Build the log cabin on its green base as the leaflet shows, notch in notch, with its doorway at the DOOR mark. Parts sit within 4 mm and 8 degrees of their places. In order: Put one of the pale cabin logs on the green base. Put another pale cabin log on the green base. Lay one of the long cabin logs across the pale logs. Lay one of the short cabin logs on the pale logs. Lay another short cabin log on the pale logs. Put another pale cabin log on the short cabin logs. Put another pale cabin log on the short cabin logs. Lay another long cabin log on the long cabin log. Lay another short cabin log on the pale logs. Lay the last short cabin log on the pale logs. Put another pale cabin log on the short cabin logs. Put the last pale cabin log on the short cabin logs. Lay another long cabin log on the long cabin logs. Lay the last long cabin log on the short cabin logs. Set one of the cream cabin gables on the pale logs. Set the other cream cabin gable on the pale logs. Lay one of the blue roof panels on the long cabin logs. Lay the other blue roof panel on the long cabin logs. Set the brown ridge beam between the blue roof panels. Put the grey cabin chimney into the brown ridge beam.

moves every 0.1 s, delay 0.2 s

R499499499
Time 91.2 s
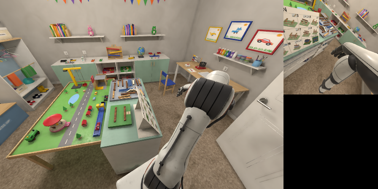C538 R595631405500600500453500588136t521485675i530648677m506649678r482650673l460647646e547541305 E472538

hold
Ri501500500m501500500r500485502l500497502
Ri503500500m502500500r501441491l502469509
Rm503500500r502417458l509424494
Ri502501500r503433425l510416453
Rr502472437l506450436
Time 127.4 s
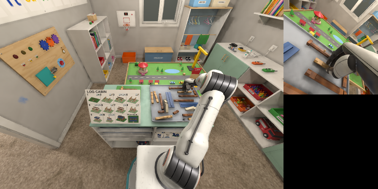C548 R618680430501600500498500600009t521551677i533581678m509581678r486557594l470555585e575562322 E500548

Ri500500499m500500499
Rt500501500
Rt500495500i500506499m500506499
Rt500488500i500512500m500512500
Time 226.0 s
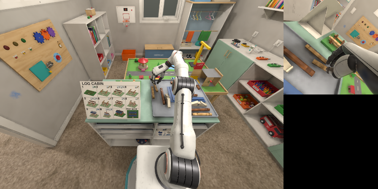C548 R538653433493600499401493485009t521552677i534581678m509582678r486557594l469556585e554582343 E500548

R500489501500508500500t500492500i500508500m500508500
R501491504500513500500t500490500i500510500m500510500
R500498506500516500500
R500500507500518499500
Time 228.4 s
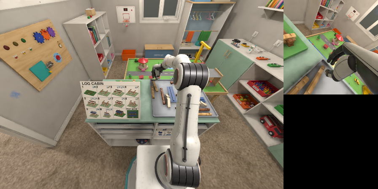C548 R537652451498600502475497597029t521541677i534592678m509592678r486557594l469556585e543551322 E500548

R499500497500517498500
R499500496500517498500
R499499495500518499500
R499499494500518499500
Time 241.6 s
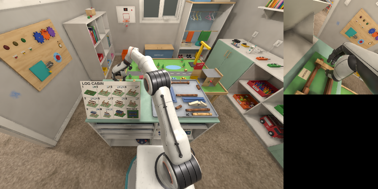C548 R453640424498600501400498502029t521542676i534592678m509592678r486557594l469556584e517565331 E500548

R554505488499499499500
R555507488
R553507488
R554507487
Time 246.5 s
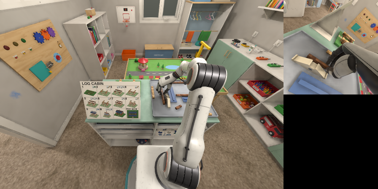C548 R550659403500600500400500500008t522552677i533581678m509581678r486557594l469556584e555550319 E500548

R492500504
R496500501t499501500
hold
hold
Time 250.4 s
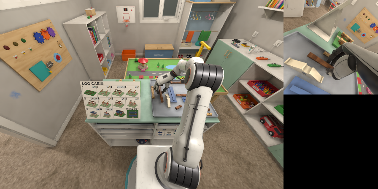C548 R545656406500600500400500501017t521548676i534586678m509586678r486558584l470558576e553550319 E500548

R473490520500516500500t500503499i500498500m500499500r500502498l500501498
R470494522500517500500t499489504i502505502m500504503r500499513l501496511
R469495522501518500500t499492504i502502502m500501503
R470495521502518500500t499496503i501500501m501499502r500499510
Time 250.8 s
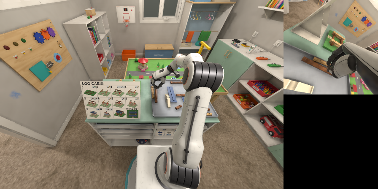C548 R537648412500600499402500517000t523561673i532579676m509579675r486559581l469559573e549547317 E500548

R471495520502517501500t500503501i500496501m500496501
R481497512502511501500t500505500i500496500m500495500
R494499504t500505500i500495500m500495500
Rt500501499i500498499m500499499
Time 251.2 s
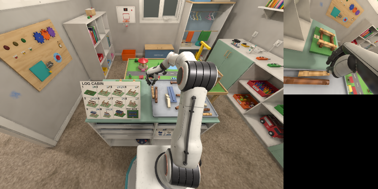C548 R524646422500600498410501543005t521554676i534581678m509580678r486557594l470555584e544546316 E500548

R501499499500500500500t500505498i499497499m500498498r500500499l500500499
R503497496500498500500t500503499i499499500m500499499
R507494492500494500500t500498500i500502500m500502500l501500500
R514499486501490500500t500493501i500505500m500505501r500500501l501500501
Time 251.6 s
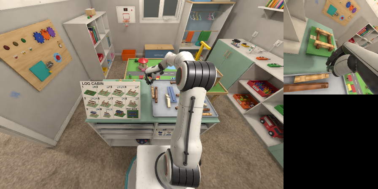C548 R521645424500600499413500549000t522559676i534576677m509575677r486557594l470555584e543546316 E500548

R520508479501485500500t500492501m500506501
R524514475500483500500
R525515474500482500500t500498500
R522513478499484500500i500501500
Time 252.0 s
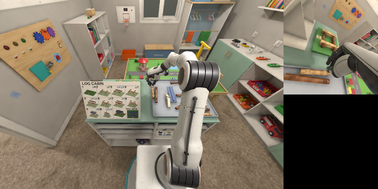C548 R526646418500600500406500535005t521554676i533580678m509580678r486557594l470555584e546546315 E500548

R517510483499488500500
R510506490499493500500
R503503495
hold
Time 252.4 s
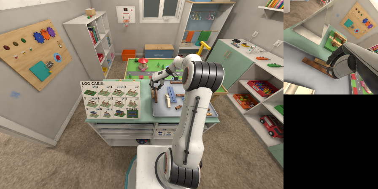C548 R535652409500600502401499513008t521552676i533581678m509581678r486557594l470555585e549547316 E500548

hold
R500506499
R501514499
R501517499499500500500
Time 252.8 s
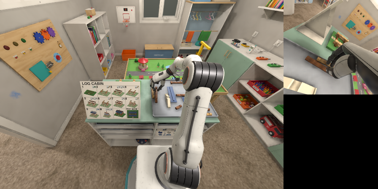C548 R536652408500600501401500511008t521552676i533581678m509581678r486557594l470555585e550547316 E500548

R502514498
R507508498
R512502498
R515500498
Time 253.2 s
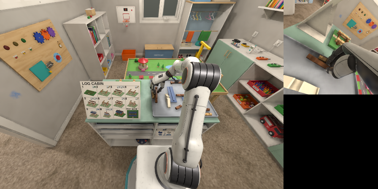C548 R536659408500600500401500511008t521552676i533581678m509581678r486557594l470555585e550549319 E500548

R515500498
R514500497m500499499
R513500497
R509500498500500499500i500499500
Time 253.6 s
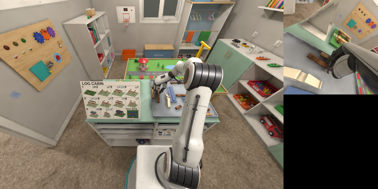C548 R542660407500600500401500511009t521552676i533582678m509582678r486557594l470555585e553550319 E500548

Rm500499500
Ri501499501m500498500
hold
Rt500497500i500503500m500502499
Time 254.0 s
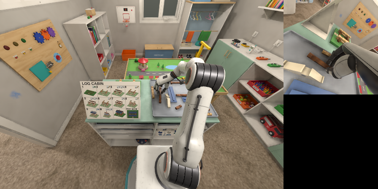C548 R546660407500600500401500511009t521552676i533581678m509582678r486557594l470555585e554550319 E500548

R500501498t500490500i501512500m500509499
R499500496t500487500i501514500m500512500
R499499496t500493500i500508500m500508501
R499498496i499500499
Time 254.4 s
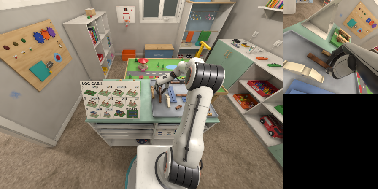C548 R546660407500600500401500511012t521550676i534583678m509582677r486557594l470555585e554550319 E500548

R499499496t500501500m500499500
R499499496m500499500
R500499496
R500500496
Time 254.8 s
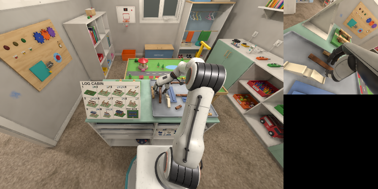C548 R545660405500600500401500511031t521541677i534592678m509592678r486557594l470555585e553549318 E500548

R500504497500502500500
R500508498500504500500
hold
hold
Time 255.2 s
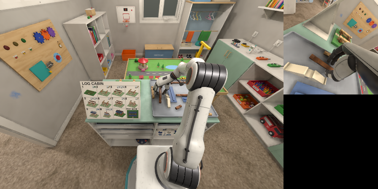C548 R545660404500600500401500511030t521541677i534592678m509592678r486557594l470555585e553548317 E500548

R500499499
hold
Rt500502500i500498500m500497500
Rt500505500i500496500m500495500
Rm500495500
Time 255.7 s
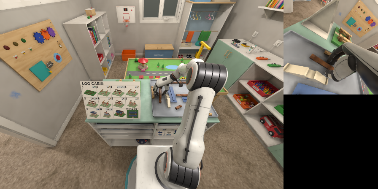C548 R545662404500600500401500514030t521541677i534592678m509592678r486557594l470555585e553548317 E500548

Rt500504500i500496500m500495500
Rt500504500i500496500m500495500
Rt500499500i500496501m500500499
Rt500501499i499500500m500498499
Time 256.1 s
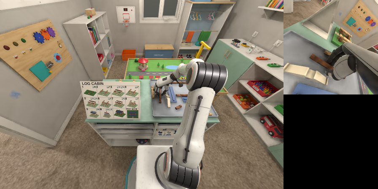C548 R545662404500600500401500514021t521545677i534588678m509587678r486557594l470555585e553548317 E500548

R501500499t500507498i499499499m500496498r500500499l500500499
Rt501514497i499496498m500493498r500500496l500500496
Rt501517496i499494498m499492498l501500496
Rm499492497r500500496l501501496
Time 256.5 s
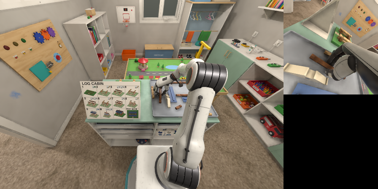C548 R545662404500600500401500514020t521544677i534586678m509585678r486557594l470555585e554548317 E500548

Ri499494498r500500496l501501496
R500499499t501514496r500500496
R499496501r500501496l500501497
R497494502r500501496l500501497
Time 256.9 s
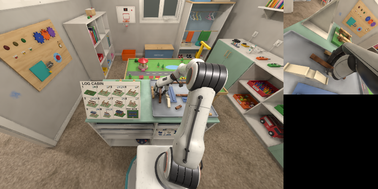C548 R545662404500600500401500514017t521547677i533586678m509585678r486557588l470556579e554548317 E500548

R496498503
R496503503500501500500r499501496l500501497
hold
R499500500500500500500
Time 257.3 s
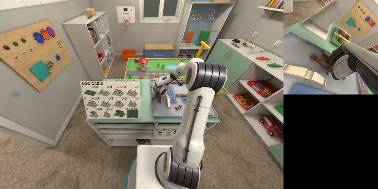C548 R544661405500600500401500514017t522547677i533586678m509585678r487558583l470557575e553548317 E500548

R500499499r500502499l500501499
hold
hold
Rr499502499
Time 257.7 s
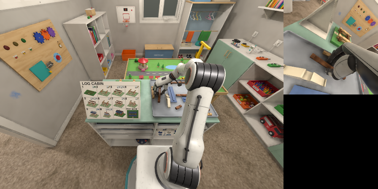C548 R543662405500600500401501515017t522547677i533586678m509585678r486559580l469559573e553549318 E500548

Rt500507498i500497499m500496499r500501499
Rt500499500i500499500m500499500r500499500
Ri500501500m500501500
Rt500499500i500502500m500502500
Rt500499500i500503500m500503500
Rt500498500i500503500m500503500
Rt500496500i500503500m500503500
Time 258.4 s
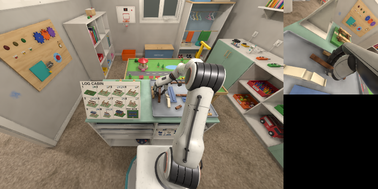C548 R544662405500600500401500515022t522544677i534587678m509587678r486560580l469559572e553549318 E500548

Rt500497500m500504500r500500502l500499502
Rr500499503
Rr500498508l501498507
Ri500501500r500499506l501498505
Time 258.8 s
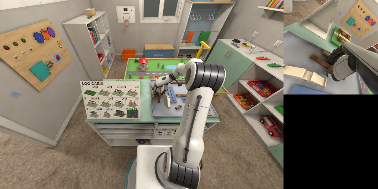C548 R543662405500600500401500515029t521541677i534591678m509591678r486559581l469558573e553549318 E500548

Rr500499504l502497505
Rr500500503l501498504
Rr500500503
R500494499r500500503l500500502
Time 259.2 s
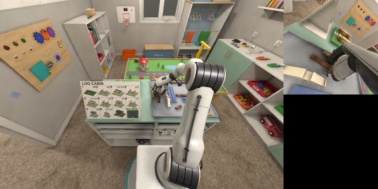C548 R543662405500600500401500515030t521541677i534592678m509592678r486557588l470555580e553549318 E500548

R500485499r500500503l500501502
R500478499
R500477499r500500502l500501502
R500482499
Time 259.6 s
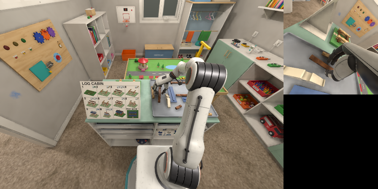C548 R543660405500600500401500515030t521541677i534592678m509592678r486557592l470555583e553548317 E500548

R500492499500500501500
hold
R501500499500500500500
hold
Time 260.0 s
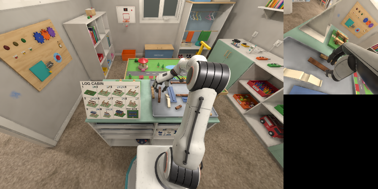C548 R543653405500600500401500515030t521541677i534592678m509592678r486557594l470556585e552546314 E500548

R500499499t500506500i500495501m500494500
Rt500511500i500490501
Rt500506500i500494500m500494500
Rt500505500i500494499m500494500
Rt500503499i500496499m500497499r500500499l501500499
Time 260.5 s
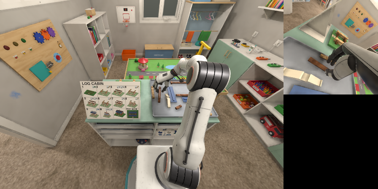C548 R544653405500600500401500515020t521546677i534587679m509587678r486557594l470556585e552546314 E500548

Rt500502500i500498500m500497500r499500500l501500500
Rt500504499i500498500m500497499r500500499l500500499
Rt501508498i499497499m500495498r500500496l500500497
Rt500499500i500501500m500500499r500500501l500499500
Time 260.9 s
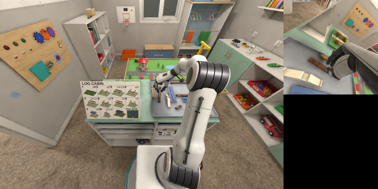C548 R544653405500600500401500515009t522552676i534581678m509583678r486557593l470556584e552546314 E500548

Ri500502500m500502501r500500502l500500501
R503502499500501501500
R508507498501502504500
R510510498501502505500
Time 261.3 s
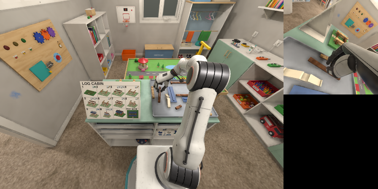C548 R544653405500600500401500515004t522554676i533580678m509580677r486557593l470555584e552546314 E500548

R509511498501501504500
R504509499501501503500
R499505500
R495502500500500500500
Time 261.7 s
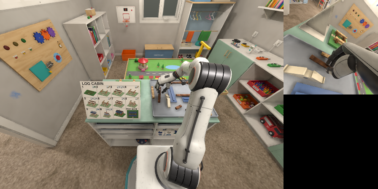C548 R546656405495600501402495517009t522551676i534581678m509582678r486557594l469556584e555548316 E500548

R492502500
R492500500
R493497500
R495492500m500502501
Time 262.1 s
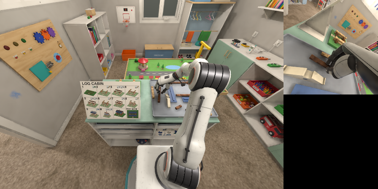C548 R545658405493600502402492518008t522551676i533581678m509579677r486557594l469556584e555548317 E500548

R498485499
R500485499m500499500
R500492499m500499500
R500498499
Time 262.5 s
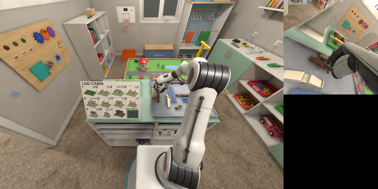C548 R543656406493600501402493518009t522551676i533581678m509582678r486557594l469556584e554547315 E500548

hold
hold
Rt500494500i500506500m500506500
Rt500490500i500511500m500511500
hold
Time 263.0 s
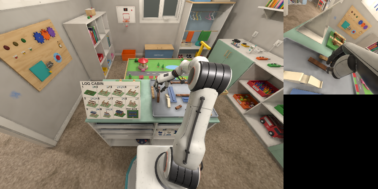C548 R543653406493600502402493518009t522551676i533581678m509581678r486557594l469556584e554546315 E500548

hold
hold
hold
hold
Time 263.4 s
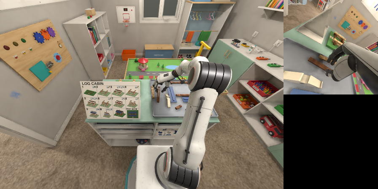C548 R543653406493600502402493518029t521542676i534592678m509592678r486557594l469556584e554547315 E500548

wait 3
R499502502500500498500
R497506506499500496500
R496511507499500495500
R498515506500500496500
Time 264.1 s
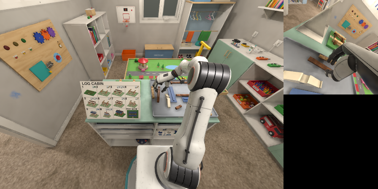C548 R543654406495600501402495518029t521541676i534592678m509592678r486557594l469556584e554547315 E500548

R499515503
R500514500501500499500
R500510499
hold
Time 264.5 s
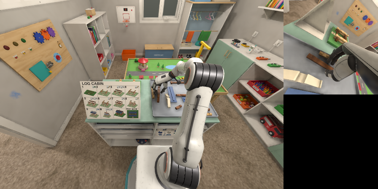C548 R542661409500600500402500518029t521541676i534592678m509592678r486557594l469556584e553549319 E500548

hold
Rt500503500i500498500m500498500
Rt500505500i500496500m500495500
hold
Rt500504500i500496500m500495500
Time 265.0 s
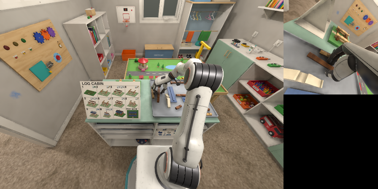C548 R542662409500600501402500518028t521542676i534592678m509590678r486557594l469556584e553550319 E500548

Rt500499500i500496500m500501500
Ri500496500m500501500
Rt500502499i500501500m500498499
Rt501509498i500499499m500495498r500500498l501500499
